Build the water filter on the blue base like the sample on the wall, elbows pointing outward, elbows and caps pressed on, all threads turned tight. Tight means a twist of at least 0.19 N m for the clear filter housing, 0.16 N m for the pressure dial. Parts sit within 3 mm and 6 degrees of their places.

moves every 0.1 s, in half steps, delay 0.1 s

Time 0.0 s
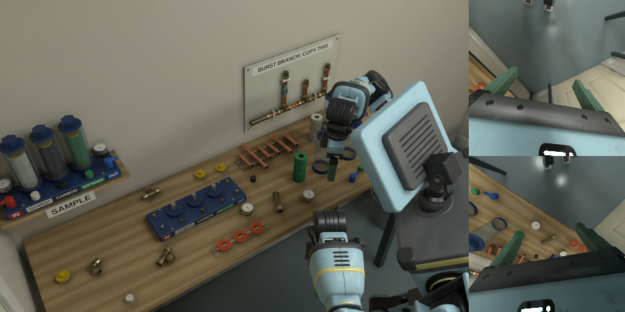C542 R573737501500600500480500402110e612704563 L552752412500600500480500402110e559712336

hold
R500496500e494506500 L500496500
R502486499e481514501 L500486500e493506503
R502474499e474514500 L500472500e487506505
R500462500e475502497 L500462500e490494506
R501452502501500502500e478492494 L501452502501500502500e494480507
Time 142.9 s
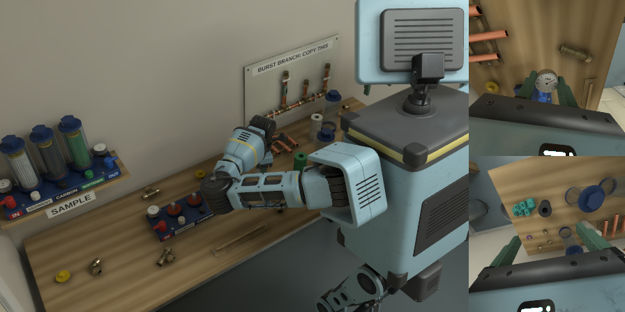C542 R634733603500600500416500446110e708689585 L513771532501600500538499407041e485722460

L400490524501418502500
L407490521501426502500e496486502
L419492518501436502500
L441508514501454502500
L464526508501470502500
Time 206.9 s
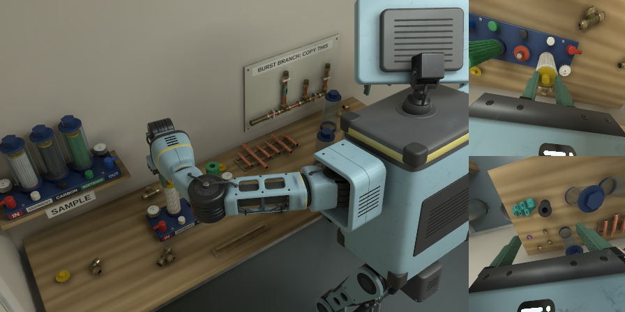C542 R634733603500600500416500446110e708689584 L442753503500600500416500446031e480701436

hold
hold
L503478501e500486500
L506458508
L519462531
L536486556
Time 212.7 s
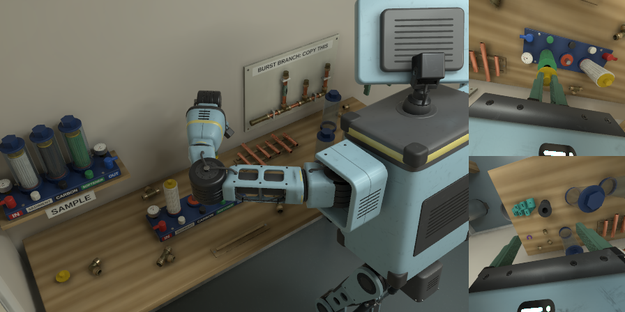C542 R634733604500600500416500446110e708689584 L477743525499600499415499447015e480698449

L500504500
hold
hold
L498506501501500497500
L497514499
L499520498
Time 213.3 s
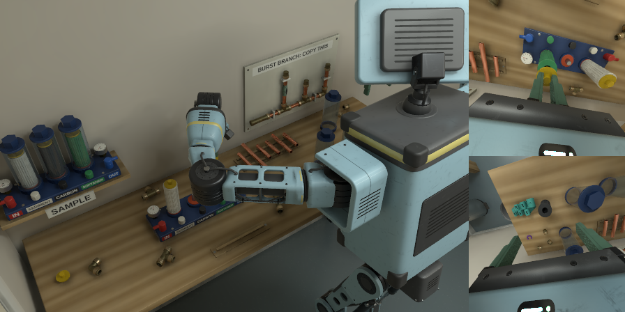C542 R634733604500600500416500446110e708689584 L477744525500600500415500447015e480699448

L499522498e499500498
L500524500
L500522500
L500520500
L500518500
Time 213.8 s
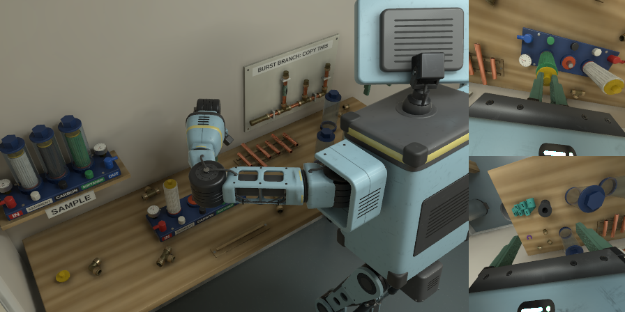C542 R634733604500600500416500446110e708689585 L476750525500600500415500447015e480700448

hold
hold
L500510500
hold
L500512500
L500518500
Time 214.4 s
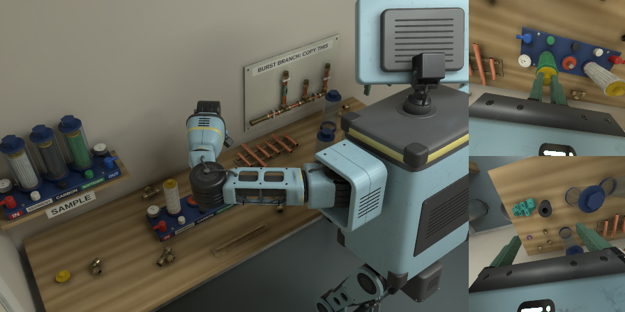C542 R634733603500600500416500446110e708689585 L477751525500600500416500447015e480700448

L500526500
L500532500
L500538500
L500534500
hold
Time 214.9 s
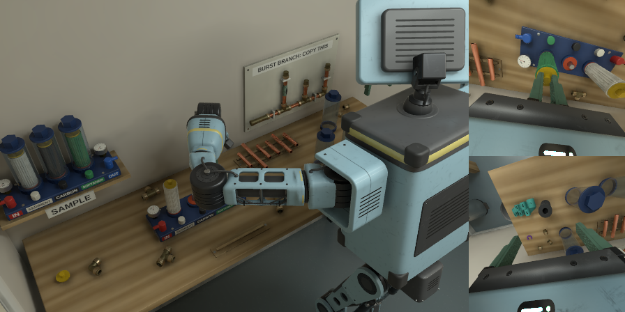C542 R635733603500600500416500446110e708689584 L477753525500600501416500446015e480701448

hold
hold
L500522500
L500512500497500499516
L500508500
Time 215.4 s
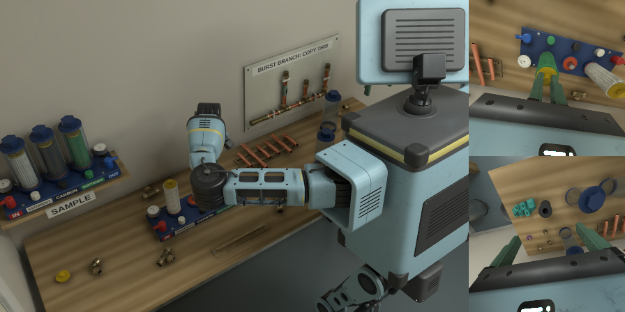C542 R635733603500600500416500446110e708690585 L476753525500600500416500446017e480701448

L500504500
hold
hold
hold
hold
hold
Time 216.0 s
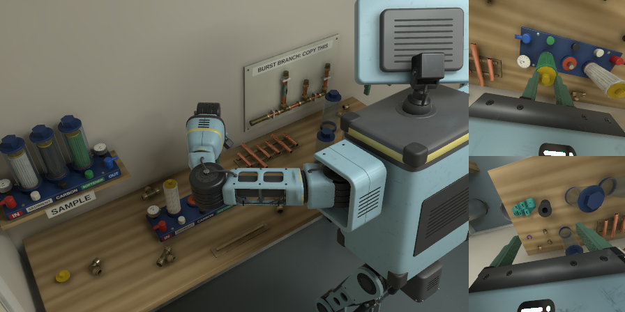C542 R634733603500600500416500446110e708689585 L476753525500600500416500446031e480701448

hold
L505480502
L513456505499500498522
L539444516
L570452527
L591470536500500500500e504484542
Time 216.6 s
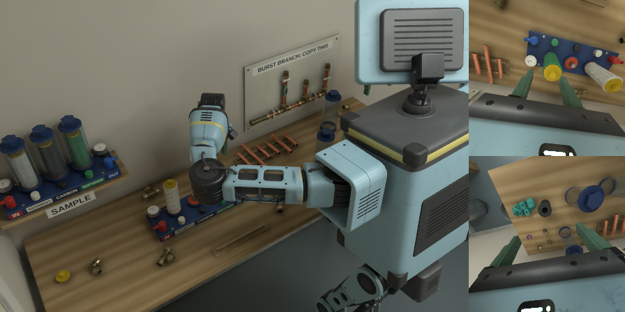C542 R634733603500600500416500446110e708689584 L485743528500600500416500446053e480698452

L600486539
L605496539
L605498539
L604498537
L604496537502498499500e520494570
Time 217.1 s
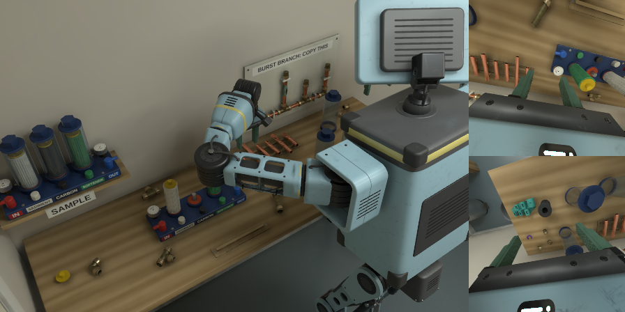C542 R634733603500600500416500446110e708689584 L510740537500600500416500446053e482697464

L605496539e526492574
L605496539e532494578
L603494540e539496579
L603498540e545496579
L603496540
